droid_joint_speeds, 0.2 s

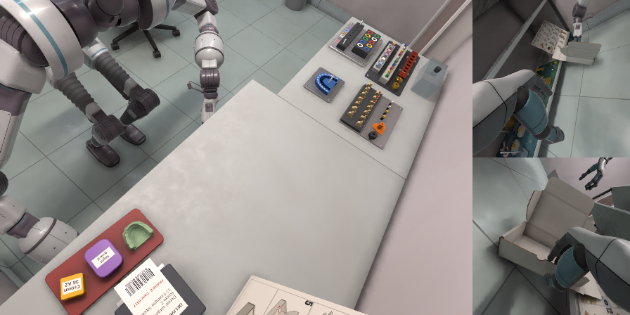R joints 52 51 -44 71 -46 43 33, 613 -370 127, 46 21 -86, -7 98 20, 33, tips 21 32 153, 30 85 155, 6 85 154. L joints 28 61 -23 136 32 -46 -1, 497 223 387, 15 9 -98, -62 78 -2, 90, tips 21 -3 153, 30 -113 154, 6 -113 154. Torso joints 117. Base. Camera 926 -480 1498, -18 50 -85, 80 58 18

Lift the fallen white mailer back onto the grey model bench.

[0.08, -0.11, -0.02, -0.17, -0.03, 0.05, -0.04, 0.70, 0.000, 0.000, 0.000, 0.000, 0.000, 0.000, 0.000, 0.000, 0.000, 0.00, 0.00, 0.00, 0.00, 0.00, 0.00, 0.00, 0.24, 0.000, 0.000, 0.000, 0.000, 0.000, 0.000, 0.000, 0.000, 0.000, 0.000, 0.000, 0.000, 0.00]
